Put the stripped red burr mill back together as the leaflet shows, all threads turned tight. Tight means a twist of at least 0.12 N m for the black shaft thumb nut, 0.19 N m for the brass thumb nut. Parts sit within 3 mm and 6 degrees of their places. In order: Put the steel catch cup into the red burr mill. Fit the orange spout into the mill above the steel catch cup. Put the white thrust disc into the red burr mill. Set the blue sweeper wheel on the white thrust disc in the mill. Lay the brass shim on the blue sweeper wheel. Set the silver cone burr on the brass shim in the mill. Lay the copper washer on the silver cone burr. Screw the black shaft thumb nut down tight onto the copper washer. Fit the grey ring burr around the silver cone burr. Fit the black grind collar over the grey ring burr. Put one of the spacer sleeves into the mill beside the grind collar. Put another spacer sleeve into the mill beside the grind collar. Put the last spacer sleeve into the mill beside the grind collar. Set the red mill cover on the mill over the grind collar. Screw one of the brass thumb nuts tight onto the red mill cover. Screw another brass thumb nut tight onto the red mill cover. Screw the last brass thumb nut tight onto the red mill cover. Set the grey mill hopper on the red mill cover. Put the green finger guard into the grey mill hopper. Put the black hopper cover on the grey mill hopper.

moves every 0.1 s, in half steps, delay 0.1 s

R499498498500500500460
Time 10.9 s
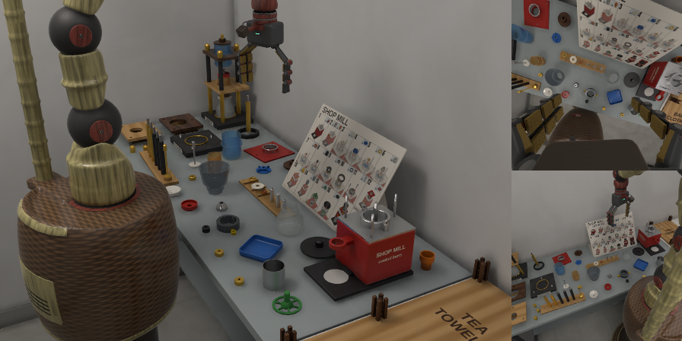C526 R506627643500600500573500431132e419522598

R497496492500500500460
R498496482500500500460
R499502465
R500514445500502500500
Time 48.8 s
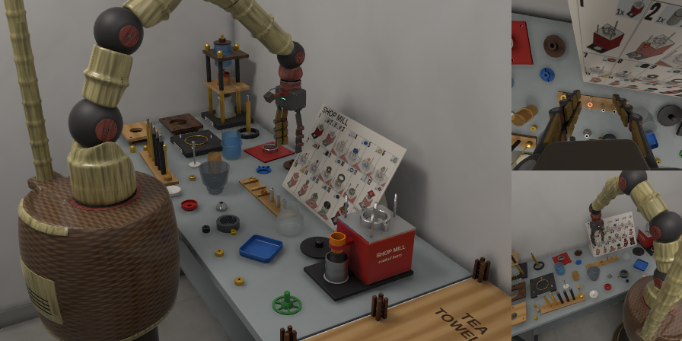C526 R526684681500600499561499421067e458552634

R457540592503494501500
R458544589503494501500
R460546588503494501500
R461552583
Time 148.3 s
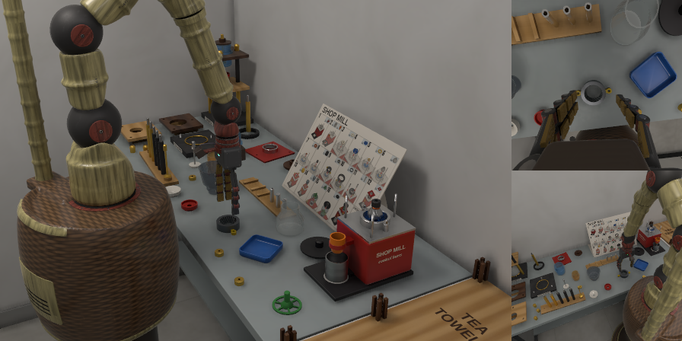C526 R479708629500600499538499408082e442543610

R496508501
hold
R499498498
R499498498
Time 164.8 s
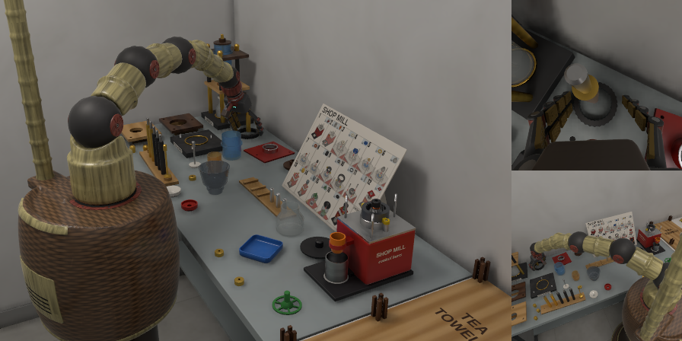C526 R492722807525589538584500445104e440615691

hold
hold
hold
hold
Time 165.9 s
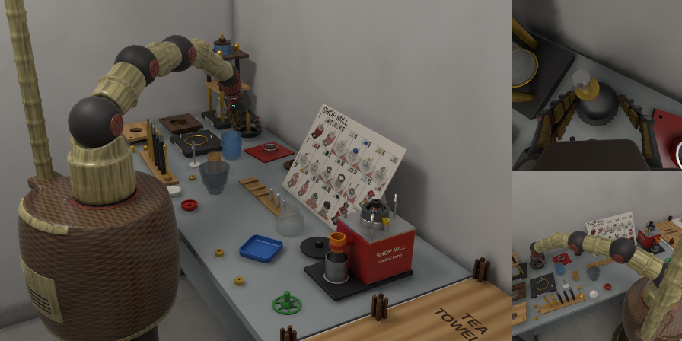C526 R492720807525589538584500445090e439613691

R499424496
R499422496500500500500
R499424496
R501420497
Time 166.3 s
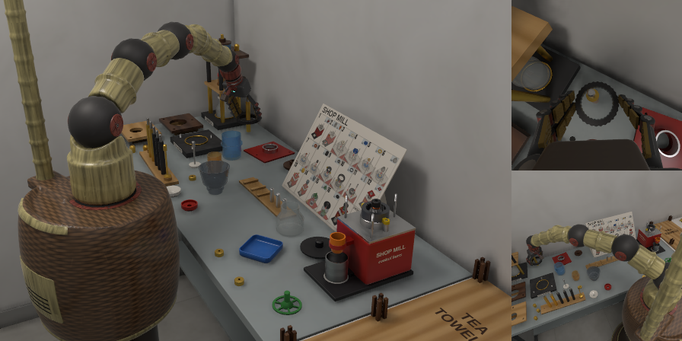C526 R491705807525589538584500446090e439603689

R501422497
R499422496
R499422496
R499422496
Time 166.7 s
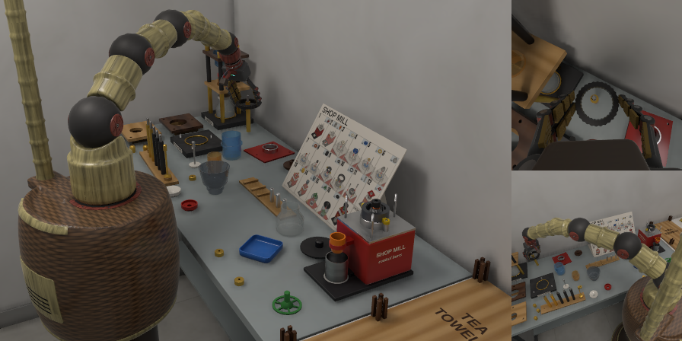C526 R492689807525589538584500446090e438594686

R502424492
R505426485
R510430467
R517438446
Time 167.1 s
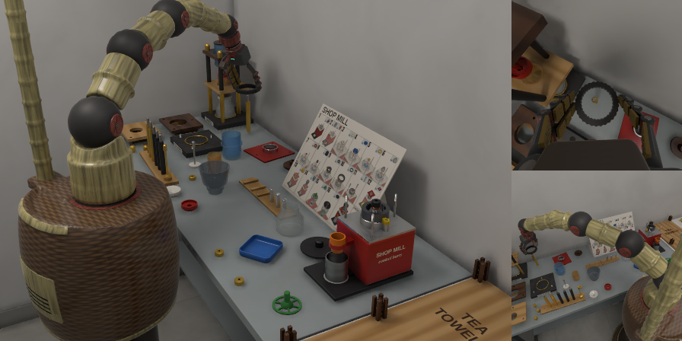C526 R492674806525589538584500446090e437585684

R526448423500502500500
R531458405498504501500
R533464397498506501500
R535470396498506501500
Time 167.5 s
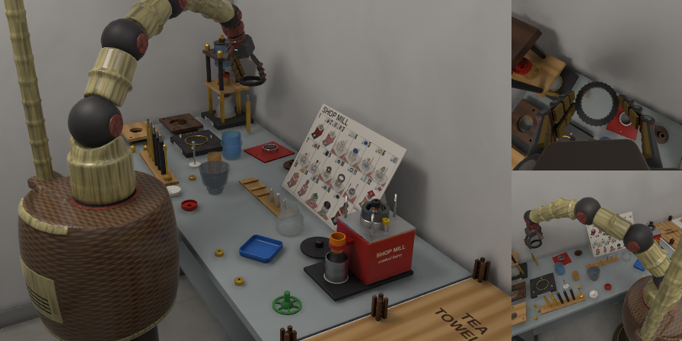C526 R497663792526589538583500445090e438570673

R537476395498508501500
R537480395498508501500
R537480392500508500500
R537480392499508498500
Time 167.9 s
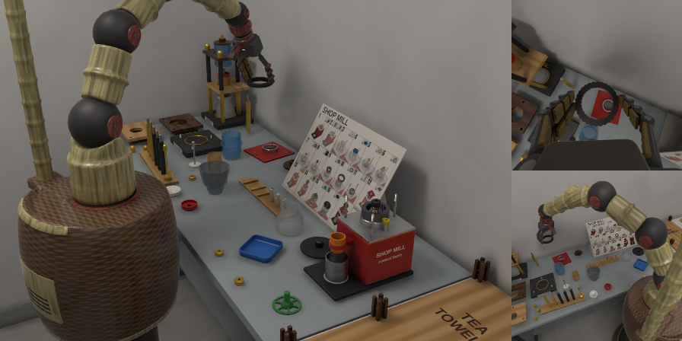C526 R503659773527589537581500441090e439556658

R537482392497508499500
R535484393498508501500
R537486392498508501500
R537486392498508501500
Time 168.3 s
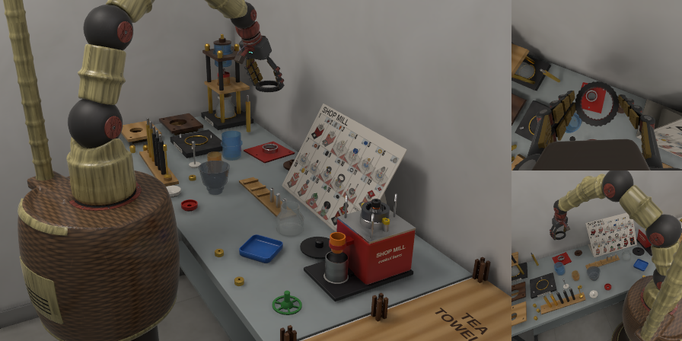C526 R512655747529589536577500436090e439547644

R537486392498508501500
R537488392497508499500
R535490393497508499500
R535490393500508500500
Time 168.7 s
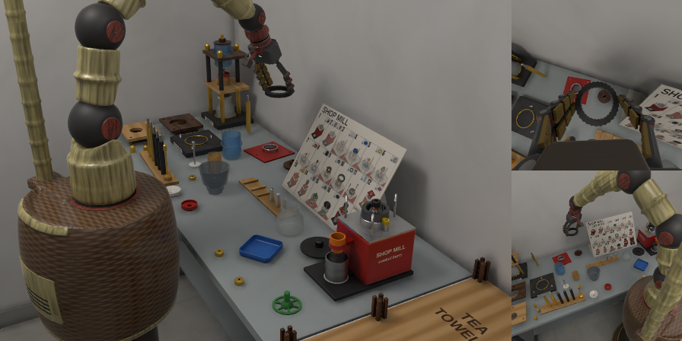C526 R520653725531589534573500432090e438540632

R538488394500508500500
R537490392498508501500
R537492392497510499500
R537494392499510498500
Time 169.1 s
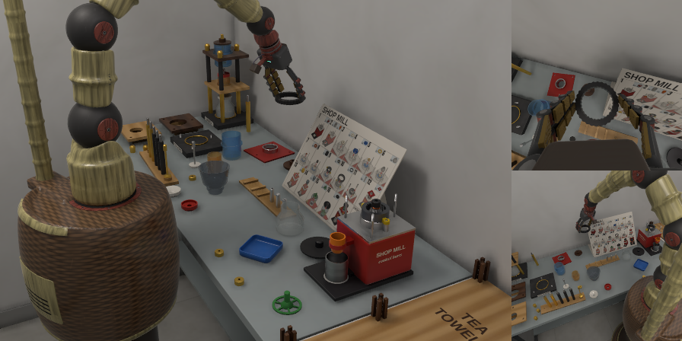C526 R527652703532589532570501428090e437536621

R537494392499508498500
R537494392498508501500
R537494392498508501500
R535496393498508501500
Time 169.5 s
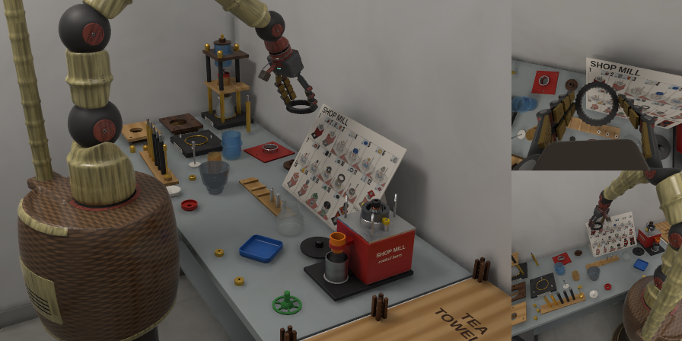C526 R534651683535589530566500425090e436534611

R535496393499508498500
R535496393499508498500
R535498393497510499500
R535498393498510501500
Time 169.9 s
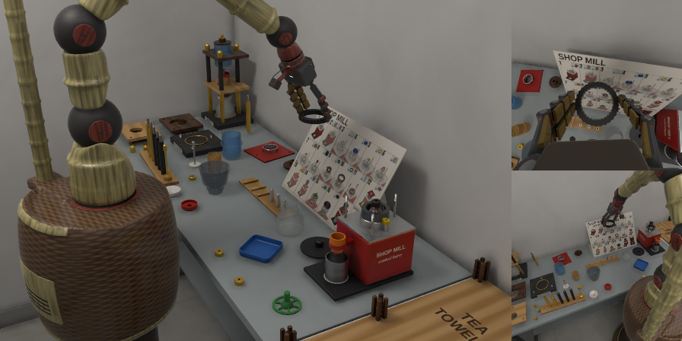C526 R542651660536589529562500421090e436533604

R535500393500508500500
R535500393499508498500
R535500393497508499500
R534500394497508499500
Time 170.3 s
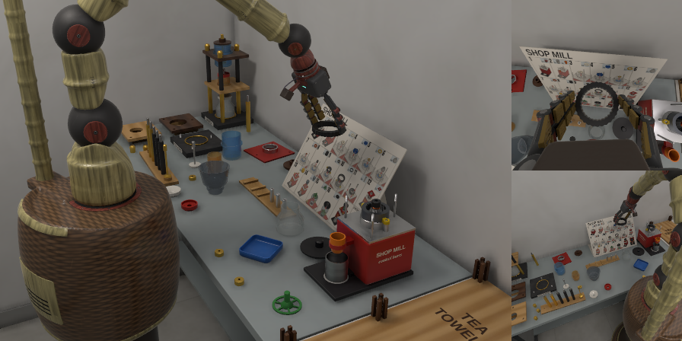C526 R550651638537589527557501418090e438533598

R534504394499508498500
R534506394499510498500
R534506394499510498500
R532508395497508499500
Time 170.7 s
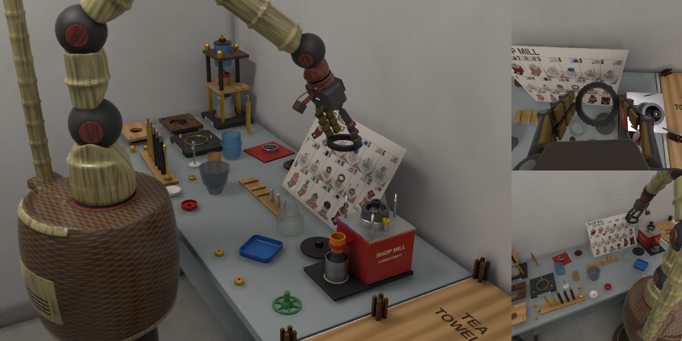C526 R558653612539589524551501414089e443535591

R533510397497506499500
R533514397498506501500
R533520400499506498500
R529528409499506498500
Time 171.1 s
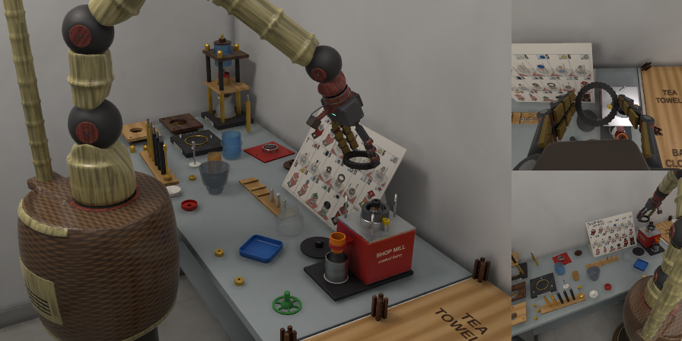C526 R566655590539589522547501412089e450539584

R521538429
R514548448
R507552471499502498500
R502550489
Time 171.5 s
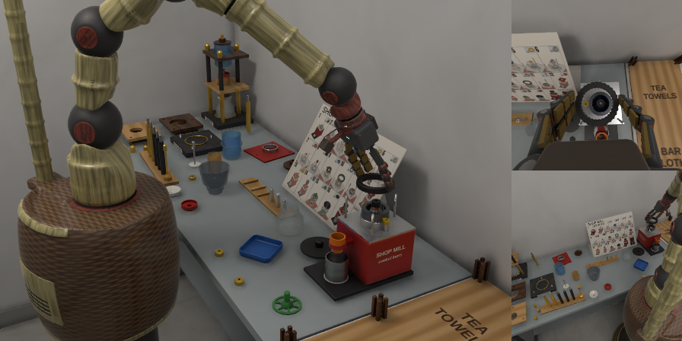C526 R571664574540589521545501411089e458544578

R496538498
R496524501
R496508501
hold
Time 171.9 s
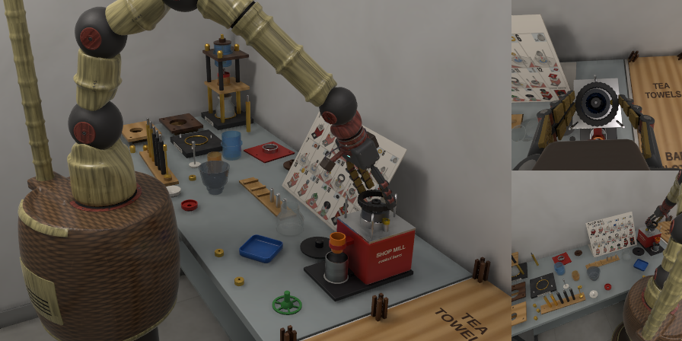C526 R572673572541589520545500411089e462549577

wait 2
R497496499
hold
R495496503
hold
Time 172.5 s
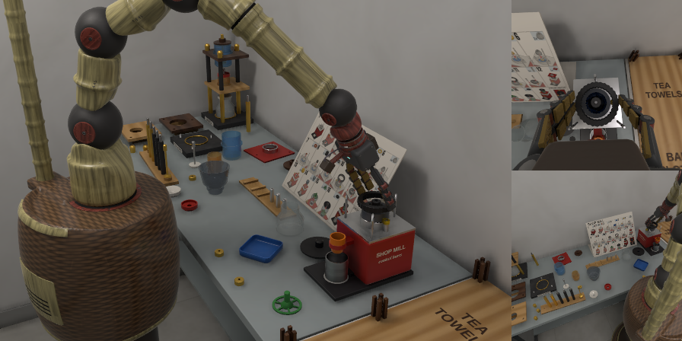C526 R572674572541589520545500411089e462549577

hold
hold
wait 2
R496498501
R496500501
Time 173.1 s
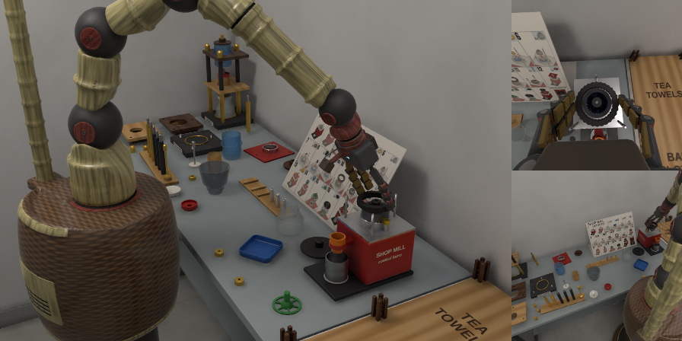C526 R572674573541589520545500411089e462549577

R496504501
R497504499
R497506499
R497504499
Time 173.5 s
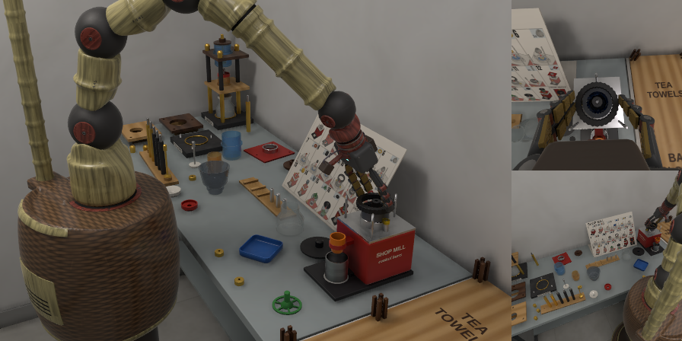C526 R571675573541589520545500411089e462549577

R496506501
R497504499
R496506501
R497508502
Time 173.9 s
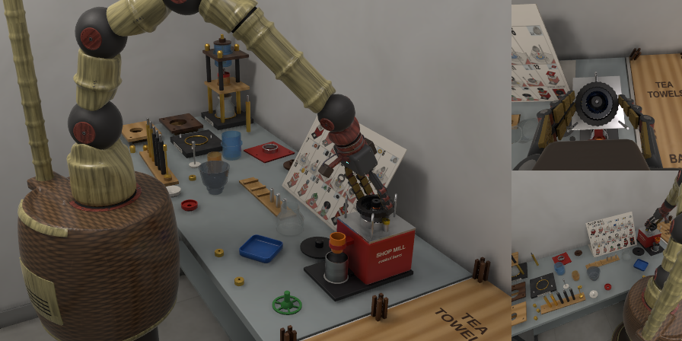C526 R571677573541589520545500410089e463550577

R498508501
R497504499
R496500501
hold
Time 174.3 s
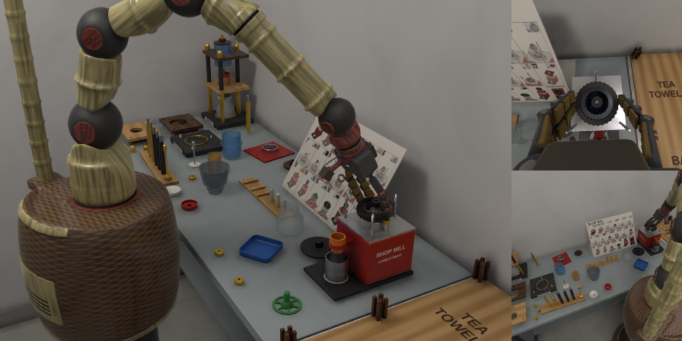C526 R572679573541589520545500411089e464551576

hold
R496498501500500500510
R496498501500500500508
hold
hold
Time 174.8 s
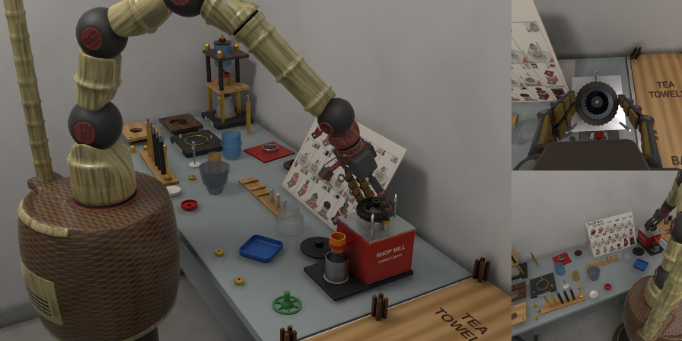C526 R572679573541589520545499410089e463551577

hold
hold
hold
hold
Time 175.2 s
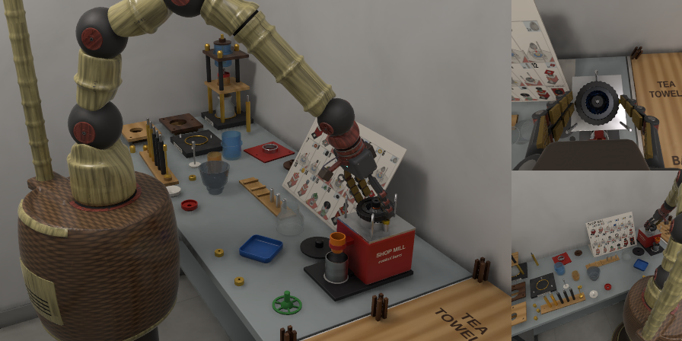C526 R571679573541589520545500411097e464551576

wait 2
R497496499495500510500
R497498499489500524500
R500500500485500529500
R500502500485500529500
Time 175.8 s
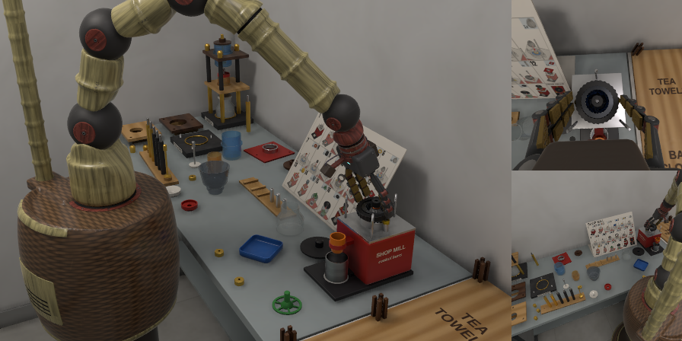C526 R571679573536591518545500411097e467551577

R497500499486500526500
R494500499488500522500
R494498499493500514500
hold
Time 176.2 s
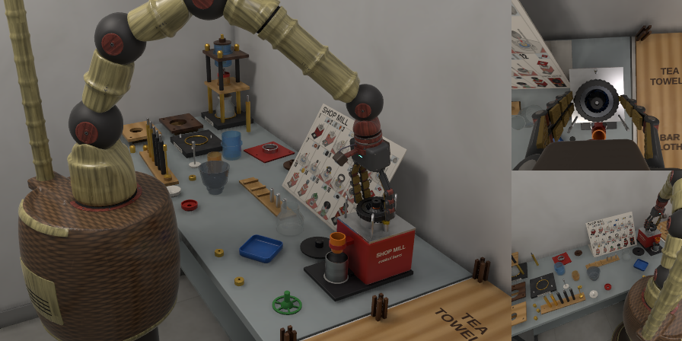C526 R571680573515599508545500411097e474554580

hold
hold
R497496499499500498483
hold
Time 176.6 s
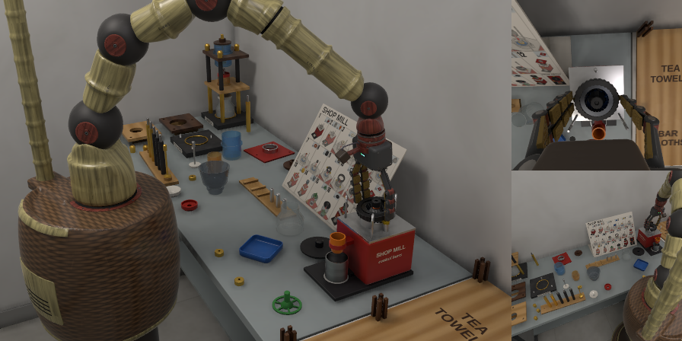C526 R571680573513599507545500411097e475554580

R498496501500500500500
hold
hold
hold
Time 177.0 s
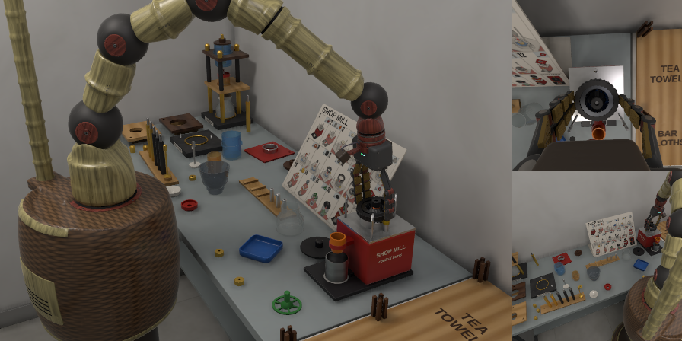C526 R572680573513599506545500411090e475554580

hold
hold
R497496499499500503500
R498498501497500509500
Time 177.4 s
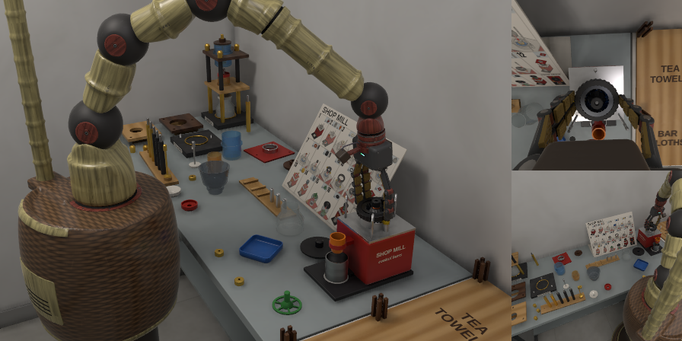C526 R572680573513599506545500411089e475554580

R498498501493500514500
R498498501491500515500
R498496501493500512500
R498496501495500508500
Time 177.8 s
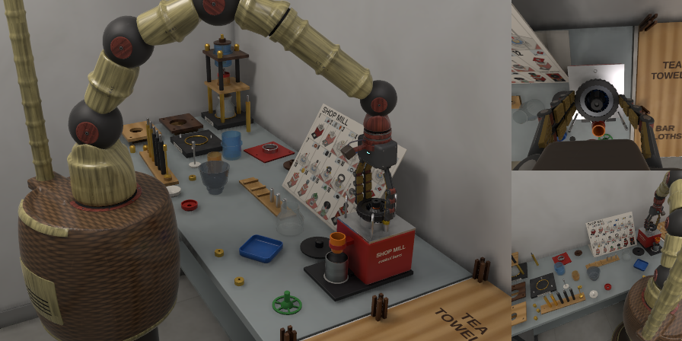C526 R572681573505600503545500411089e479557582

hold
hold
R497496499500500500510
R497496499500500500508
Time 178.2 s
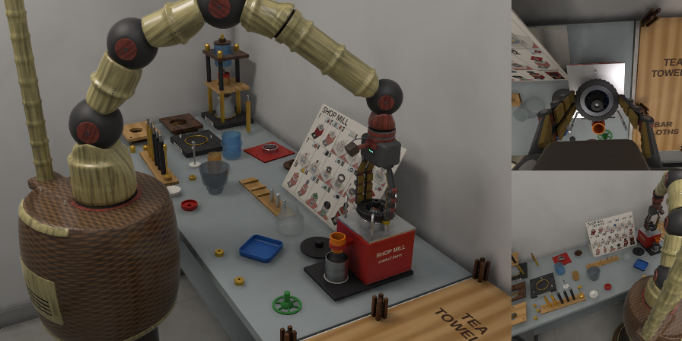C526 R572681573500600500545500411089e481559582

hold
hold
hold
hold
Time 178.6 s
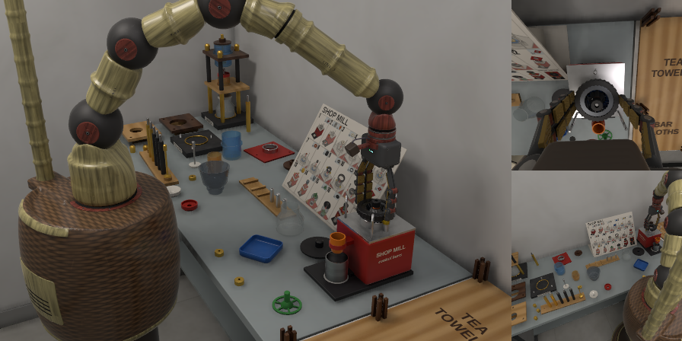C526 R572681573500600500545500411093e481559582

hold
hold
R495480503
R491462508500500500460
R483442518500502500460
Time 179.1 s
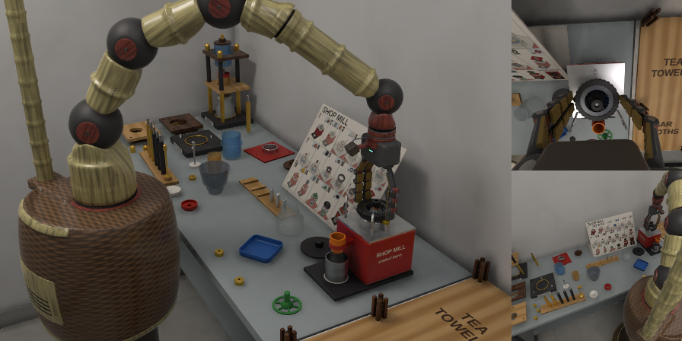C526 R572681573500600500545500411097e481558582

R471436533500504500460
R457442552500506500500
R447454568500508500460
R442474579501508502460
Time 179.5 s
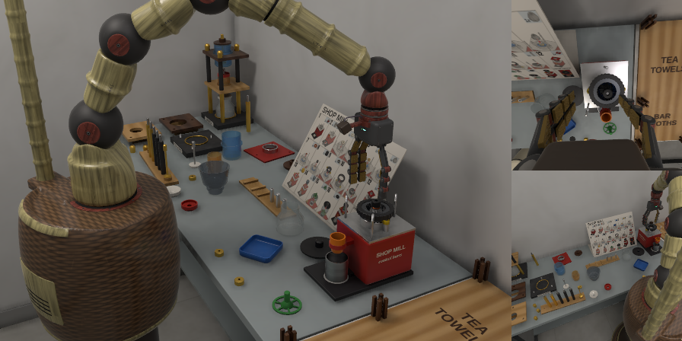C526 R567668580501600500542500409088e473550586

R438488584501508502460
R435504583501508502460
R435512583500510500464
R437520582501510502500
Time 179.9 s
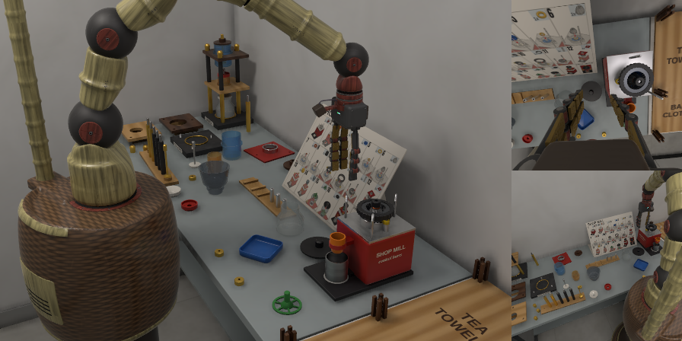C526 R554666598501600500537499407053e463544593

R437526582501508502500
R438530581501508502500
R440534580503510501500
R440540577502510499500
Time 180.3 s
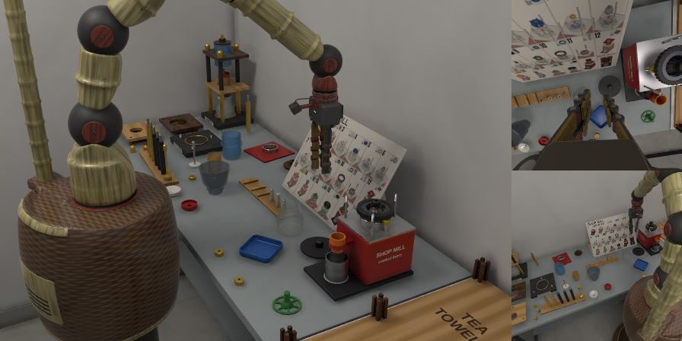C526 R542672615500600499530499405026e457542600

R441544574502508499500
R443550573501508502500
R446554571501510502500
R451564563501508502500
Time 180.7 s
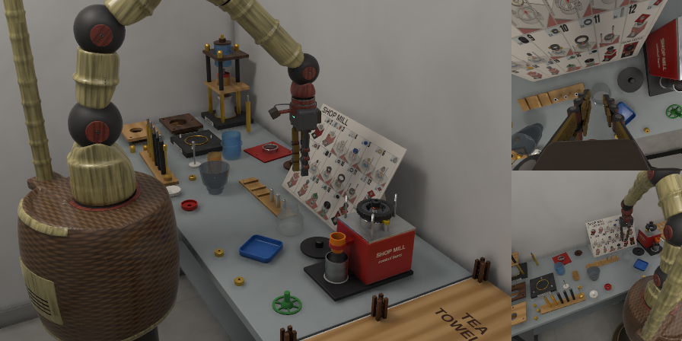C526 R530682631501600499524499403026e455543607

R457568554502506499500
R467566541502506499500
R477558527
R486542512
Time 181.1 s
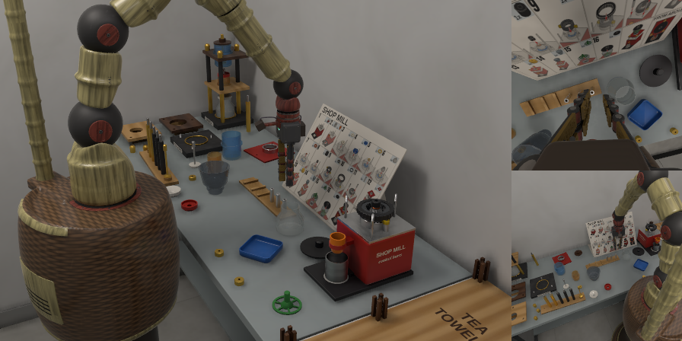C526 R521696644500600499518499402026e458548615

R495526503
R497510499
hold
hold
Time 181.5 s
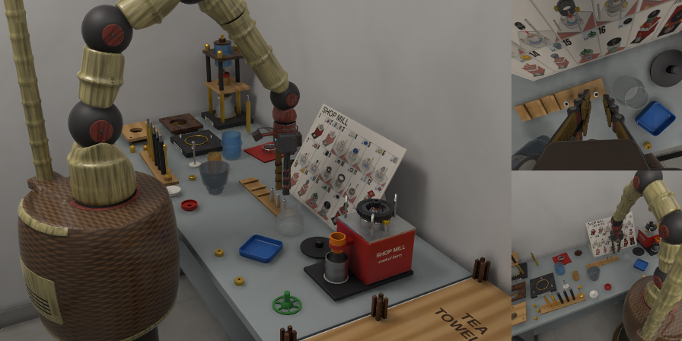C526 R520703645500600499518499402026e460552618

hold
hold
hold
R500514500
R500532500500502500500
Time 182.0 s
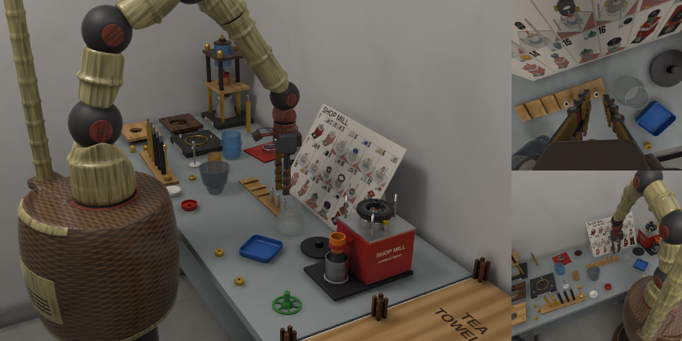C526 R520703645500600500518500402026e460552618

R497538499
R499530498
R497518499
R497508499502500499483
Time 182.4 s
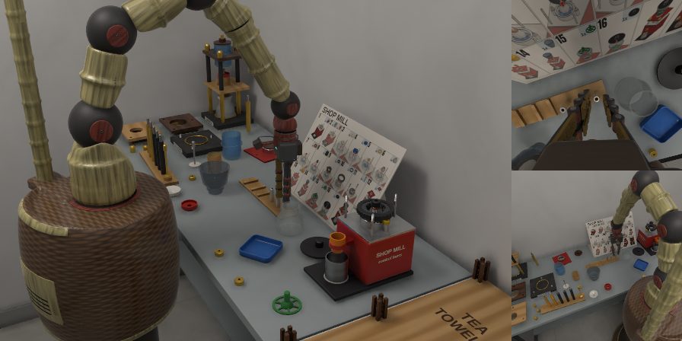C526 R520710646500600500517500401026e464556619

R497502499
hold
R497500499
hold
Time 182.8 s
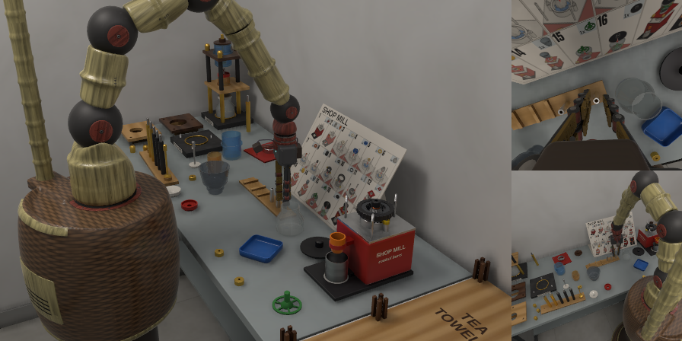C526 R520712645500600500517500401024e465557620

hold
hold
hold
R499496498500500500497
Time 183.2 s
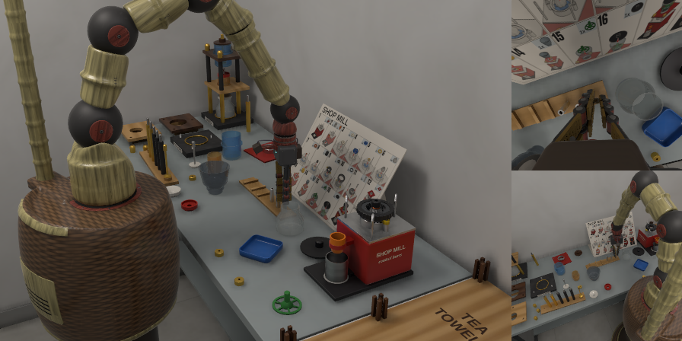C526 R520712645500600500517500401011e465557620

R499496498500500500497
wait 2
R497484499
R497466499
R501442497
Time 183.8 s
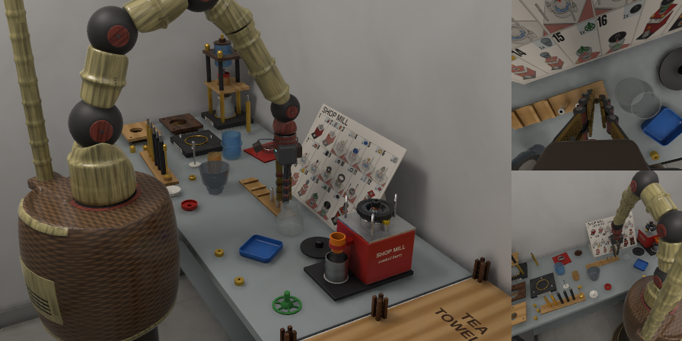C526 R520711645500600500517500401011e465557619

R502424492
R507410481500502500500
R514406470500504500500
R524410456498504501500
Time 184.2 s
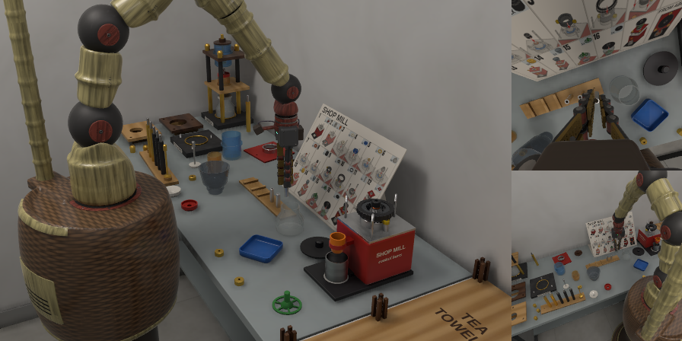C526 R521695643501600500516500401011e458548615

R529416443498506501500
R536424434499506503500
R537430428500506500500
R540438422500508500500
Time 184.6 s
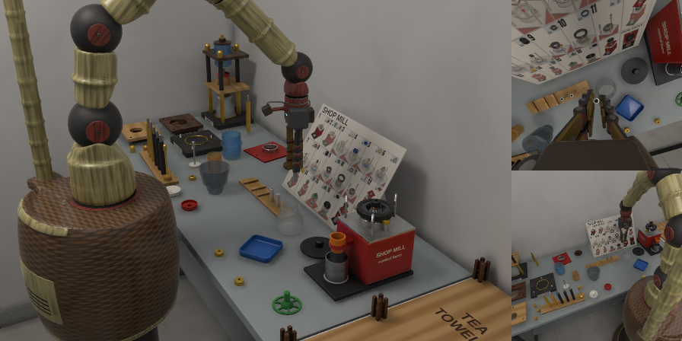C526 R528678630500600501512501401011e452541607

R540442419498508501500
R542446418498506501500
R544452417497506499500
R544456414499508498500
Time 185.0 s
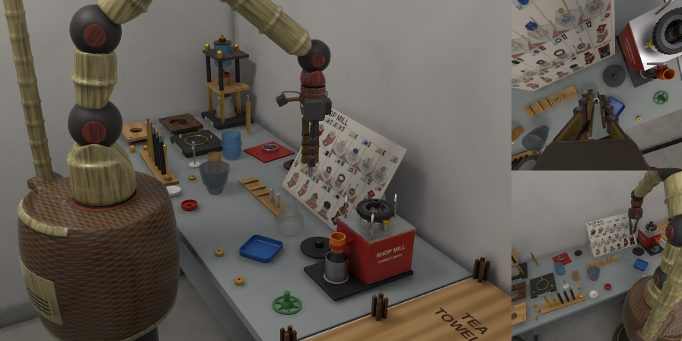C526 R537667613500600501507501400011e452538599

R543458412499508498500
R542462411497506499500
R545464411497506499500
R546470410498508501500
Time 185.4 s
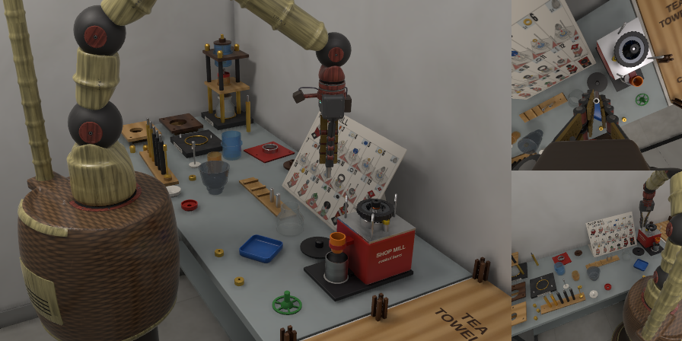C526 R546659594500600501502501400011e454538592

R546474410499508498500
R545480408499506498500
R545484408499506498500
R544496409497506499500
